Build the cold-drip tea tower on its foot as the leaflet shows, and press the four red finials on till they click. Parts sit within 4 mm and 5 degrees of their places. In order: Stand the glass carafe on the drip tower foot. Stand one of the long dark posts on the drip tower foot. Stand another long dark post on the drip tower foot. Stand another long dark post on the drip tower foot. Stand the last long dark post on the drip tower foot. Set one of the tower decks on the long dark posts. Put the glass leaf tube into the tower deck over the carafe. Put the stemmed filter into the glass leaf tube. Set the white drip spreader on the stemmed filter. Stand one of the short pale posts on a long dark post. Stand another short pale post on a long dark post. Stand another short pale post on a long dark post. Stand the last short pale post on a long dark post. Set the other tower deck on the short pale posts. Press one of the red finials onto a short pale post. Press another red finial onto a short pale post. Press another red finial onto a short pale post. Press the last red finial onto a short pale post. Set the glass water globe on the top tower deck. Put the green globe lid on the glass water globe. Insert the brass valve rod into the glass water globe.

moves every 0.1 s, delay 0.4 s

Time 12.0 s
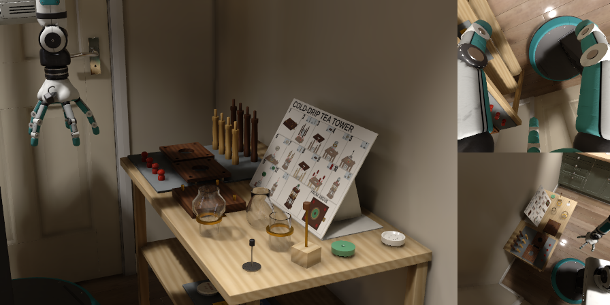C519 R393623655500600500439500579158t500410647i585472647m553573647r447573647l415472647e386459663

R500499501
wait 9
R504497502500504500500t500502500i498501500m499498500r501498500l502501500
R509495503500507500500t500506500i494502500m497495500r503495500l506502500
R515492505500509500500t500509500i492503500m495493500r505493500l508503500
R524487508501511500500t500510500i491503500m494492500r506492500l509503500e508491517
R534483509501513500500t500509500i491503500m494492500r506492500l509503500
R546472515502517500500t500507500i490503500m494492500r506492500l510503500
R561461520502522499500t500505500i490503500m494492500r506492500l510503500
R569462525503524498500t500505500i490503500m493491500r506491500l510503500
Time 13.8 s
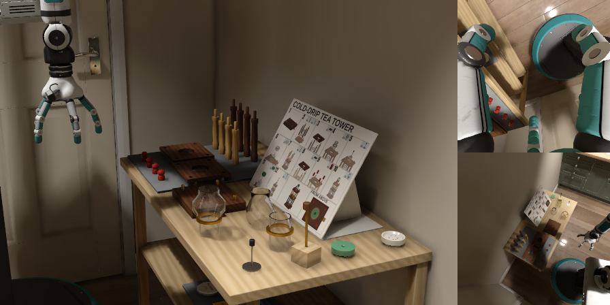C519 R396621656500600499447501585152t500416647i579474647m549568647r451568647l421474647e388457665

R564467523502522498500t500506500i490503500m494491500r506491500l510503500
R549475516501519500500t500507500i490503500m494491500r507491500l510503500
R542478511501518500500t500508500i489504500m494491500r507491500l511503500
R543477511500517499500t500508500i489504500m493491500r507491500l511504500
R543477511500517500500t500509500i496502500m497496500r503496500l504502500
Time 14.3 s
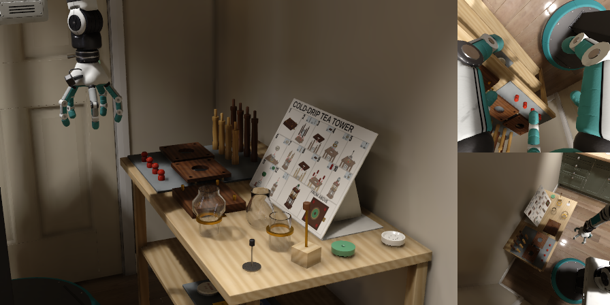C519 R416611661500600499470501595123t500428647i565479647m540555647r460555647l436479647e392451679

R543477512500517500500t500509500i496501500m497496500r503497500l504502500
R543478512500517499500t500509500
R543477512500517499500t500505500
R542477512501516500500t500502499i497501499m498498499r502497499l503501499
R542477511501515500500t500502500i499500500m500500499r500499500l501500500
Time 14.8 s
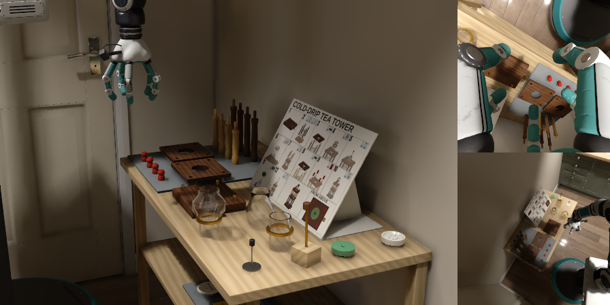C519 R442598668500600500504500600094t500440647i550484647m531542647r469542647l450484647e396447691

R540479511500515500500
R536481510500514500500t500501500
R529484508500513499500
R520488506500512499500
R511492504500509499500
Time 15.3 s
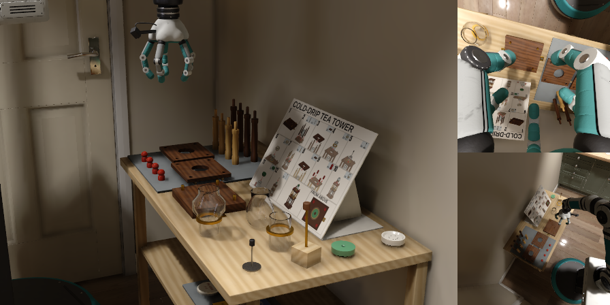C519 R466585675500600500535500594084t500449647i547485647m529540646r471540647l453485647e400449697

R504495502
hold
R498499500
hold
hold
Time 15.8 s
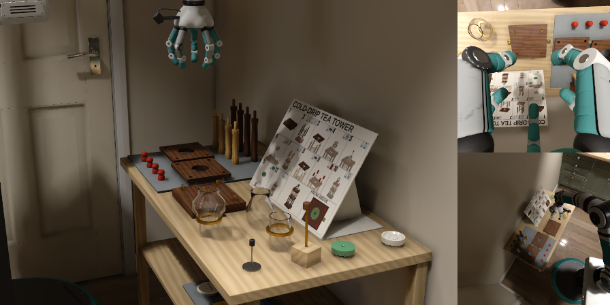C519 R481578679500600500556501583085t500450647i548484647m530541646r471540647l452485647e404452700

hold
R497498500
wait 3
B500498500
B502489500
B504476500
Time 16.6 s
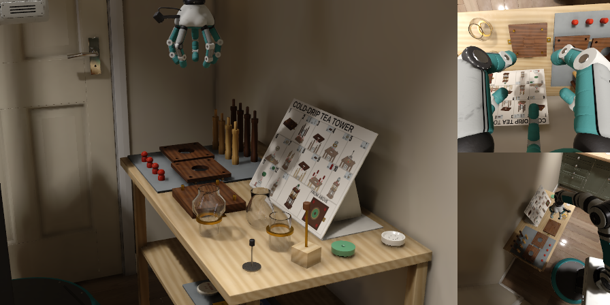C519 R481578679500600500556500583085t500450647i548484647m530541646r471540647l452485647e404452700

B506464500
B508453501
B509445501
B510441500
B510440500
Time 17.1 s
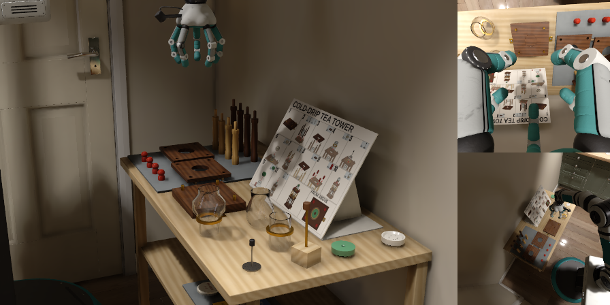C519 R484577676501600499556500583085t500450647i548484647m530541646r471540647l452485647e407452697

B510441501
B509445501
B508452500
R497498501500500500500 B506462500
B504473500
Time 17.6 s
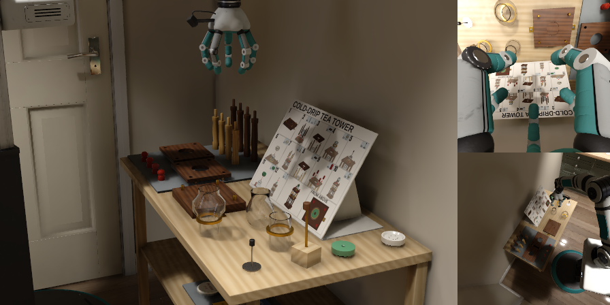C519 R507578655500600500556500583085t500450647i548484647m530541646r471540647l452485647e429452676

B502486500
hold
hold
hold
hold
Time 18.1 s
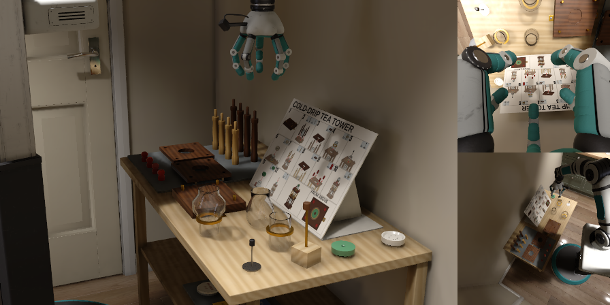C519 R525578639500600500556500583085t500450647i548484647m530541646r471540647l452485647e447451660

hold
hold
hold
hold
hold
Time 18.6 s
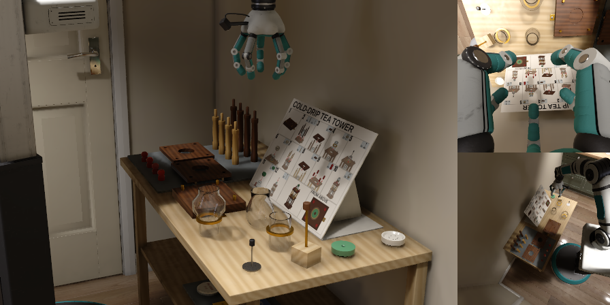C519 R525578639500600500556500583085t500450647i548484647m530541646r471540647l452485647e448452659

R499502500
R499506500e500507500
R498510500e499512500
R498514500e499516500
R498518500e500519500
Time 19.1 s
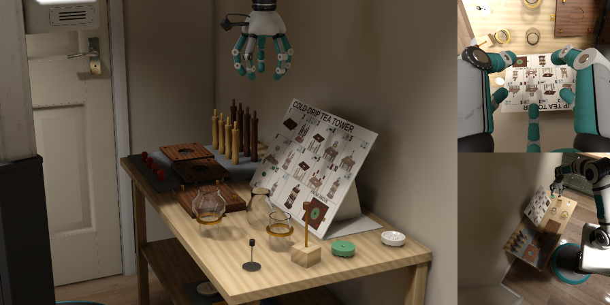C519 R525578638500600500556500583085t500450647i548484647m530541646r471540647l452485647e448452659

R498523500e501522500
R498524500e502523500
R499522500e501522500
R499520500e500521500
R498519501e500521500
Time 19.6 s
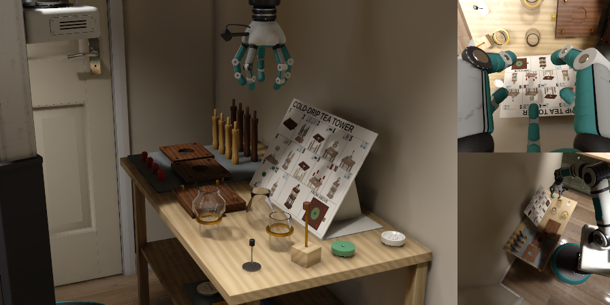C519 R525585638500600500556500583085t500450647i548484647m530541646r471540647l452485647e448459659

R498519501e500521500
R499520500e500521500
R499520500e501521500
R498519500e500520500
R498518500e499520500
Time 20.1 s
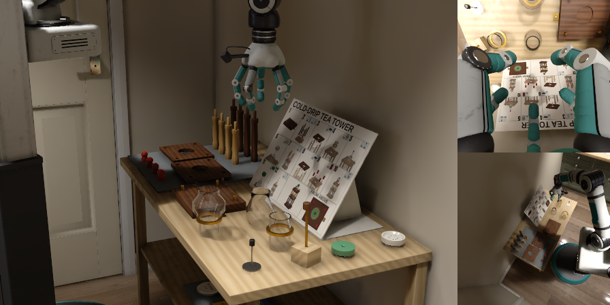C519 R525598638500600500556500583085t500450647i548484647m530541646r471540647l452485647e448471659

R498519500e500521500
R499520500e500521500
R499519500e500520500
R499519501e500520500
R498518501e500520500
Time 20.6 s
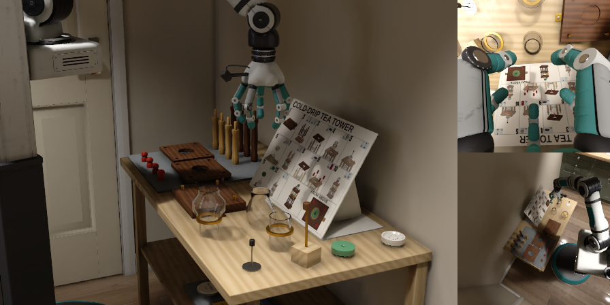C519 R525609638500600500556500583085t500450647i548484647m530541646r471540647l452485647e448483659

R498518500e500520500
R499518500e500520500
R499520500e500521500
R498521500e500521500
R498520500e500520500
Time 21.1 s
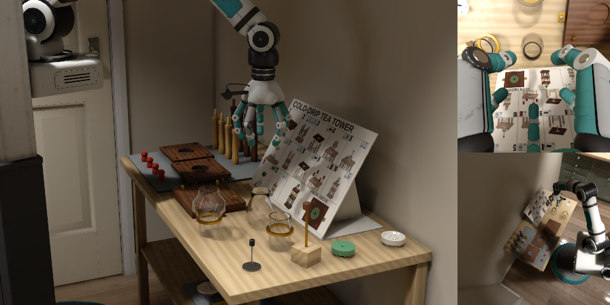C519 R525621638500600500556500583085t500450647i548484647m530541646r471540647l452485647e448494659

R499517500e500519500
R499517500e500519500
R499517500e500519500
R498516500e499518500
R498512501e497517501
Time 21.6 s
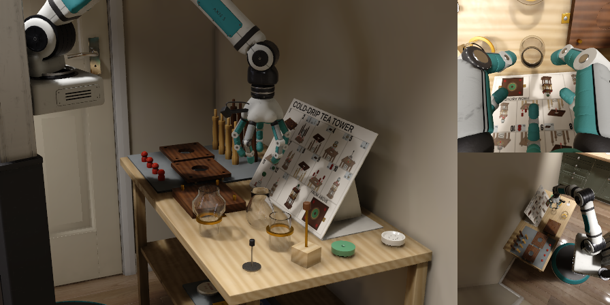C519 R525632638500600500556500583085t500450647i548484647m530541646r471540647l452485647e448505659

R499508501e498512501
R499503500
hold
hold
hold
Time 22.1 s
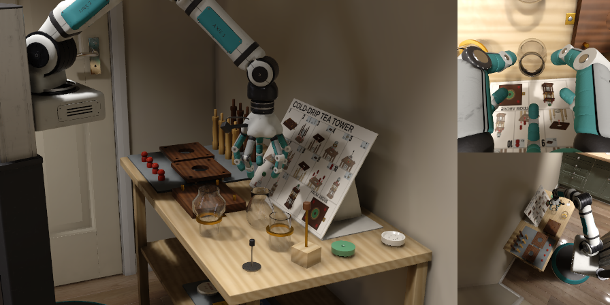C519 R525641638500600500556500583085t500450647i548484647m530541646r471540647l452485647e448515659

hold
R499503499500502500500
R500508498500504500500
R500513498500506500500
R499516499500507500500
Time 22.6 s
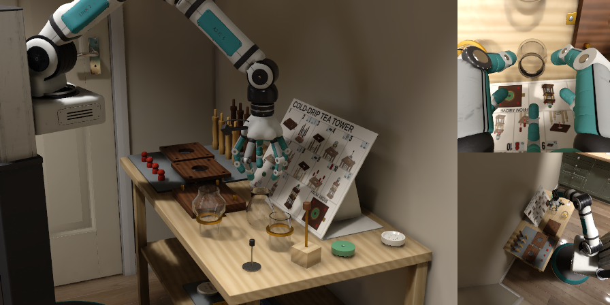C519 R525642638500600500556500583085t500450647i548484647m530541646r471540647l452485647e448517659

R499514499500506499500
R499510500500504499500
R499505500
R499501500500501500500
hold
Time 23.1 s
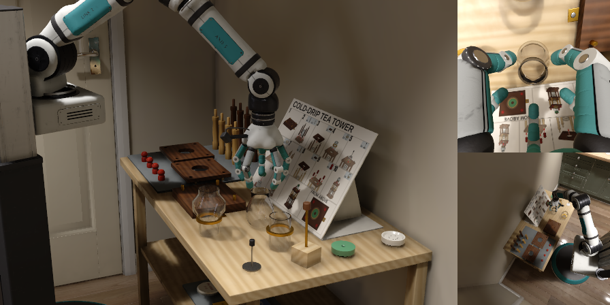C519 R525649637500600500564500577085t500450647i548484647m530541646r471540647l452485647e450520658

hold
R497503500t500502500i498501500m499499501r501498500l502501500
R496508499t500505500i495502500m497496501r503495500l506502500
R496513499t500508500i492503500m495494500r505493500l509503500
R497514500t500510500i490504500m494492500r507491500l510503500
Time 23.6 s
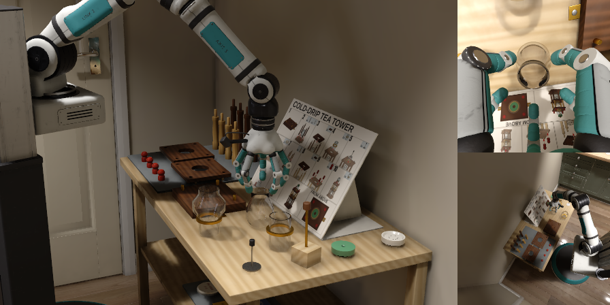C519 R526651637500600500566500575085t500450647i548484647m530541646r471540647l452485647e451521658

R499511500t500511500i489504500m493491500r507491500l511503500
R499508500t500511500i489504500m493490500r507491500l511503500
Rt500511500m493490500r504495500l506502500
Rt500505500i494502500m497495500r504495500l506502500
Ri498500499r501498499l502501499
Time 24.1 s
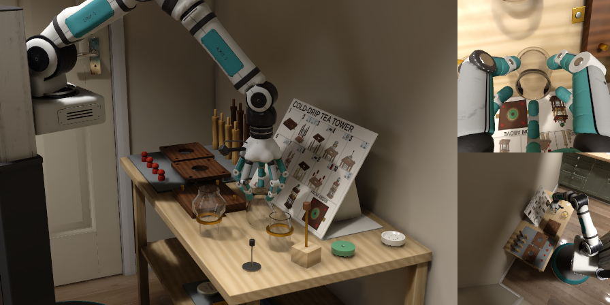C519 R525657637500600500566500575066t500460647i539488647m524534647r476532647l462488647e453524657

Rt500509496i487504494m493490494r509488494l514505494
R499499500t500517492i477507488m486481488r515479488l523508488
Rt500519490i474508485m484478485r516477485l526509485
Ri475508487m485480487r515478486l525508486
Ri475508487m485480487r515478486
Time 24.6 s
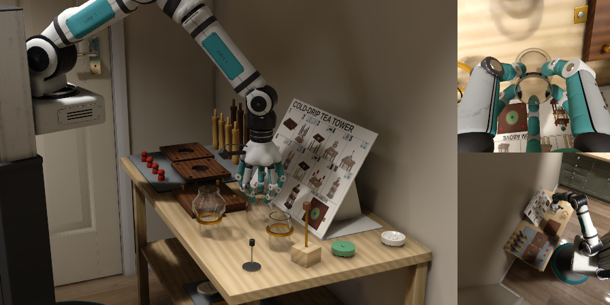C519 R525659637500600500566500575046t500469647i529491647m518525647r482526647l471490647e454525657

Rt500520490i473508485m483478485r516476484l527509485
Rt500521489i472508484m483477484r517475483l528510484
hold
R499497500
hold
hold
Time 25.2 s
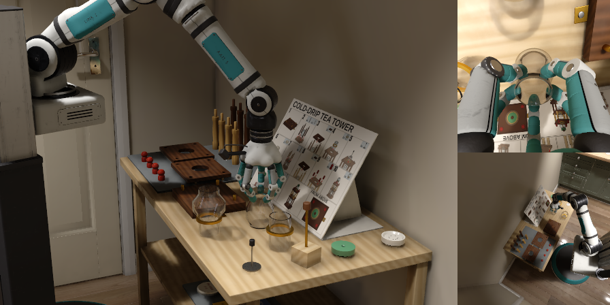C519 R525659637500600500566500575042t500472646i527492645m517523645r483524646l473491646e454525657

hold
R499490501
R497481502
R491471508500502499500
R484467516500504500500
R475470527500505500500
R467479535500505500500
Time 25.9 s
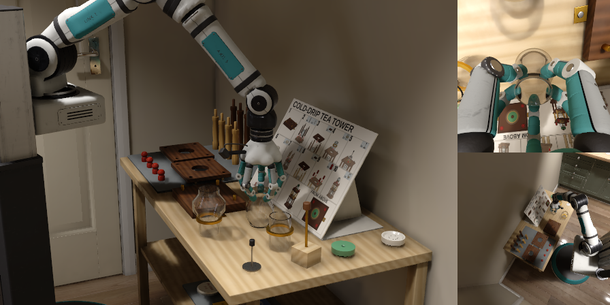C519 R525658637500600500566500575042t500472646i527492645m517523645r483524646l473491646e453525657

R463488539500506500500
R462495540500507500500
R462500540501507500500i472507485m484477485
R463503539501506501500
R466507536500506501500
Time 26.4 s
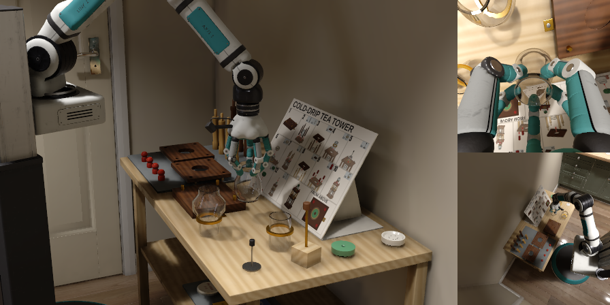C519 R514643648501600500571500570042t500472646i527492645m517523645r483524646l473491646e442510664

R471511530500505500500i472506485r514474484l527511484
R480514520501503500500
R490514510501502500500
R496508503t500520489i473504485r513474484l526513484
hold
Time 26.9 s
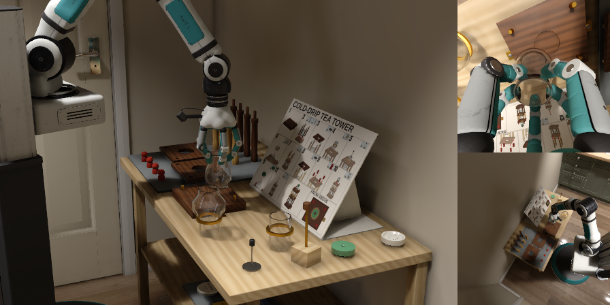C519 R495644669501600499579500561041t500472646i527493645m517522645r485525646l473489646e432501674

hold
Rt500521489i472504485r512472483l527513483
hold
hold
R500500499
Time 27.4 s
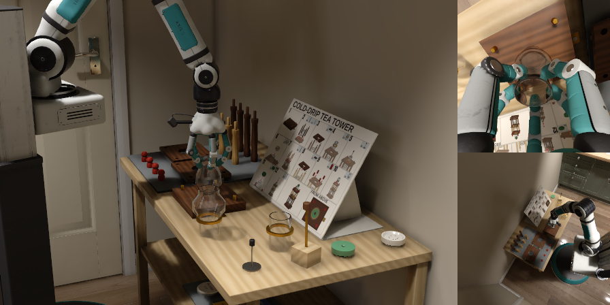C519 R489650675501600500581499558041t500472646i527493645m517522645r485525646l473490646e434502676

hold
Ri471503485r511471483l527514483
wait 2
R499500500
R498502500l527515483
R498504500
R498505499i472502485r510471483
R498504499
R498504500
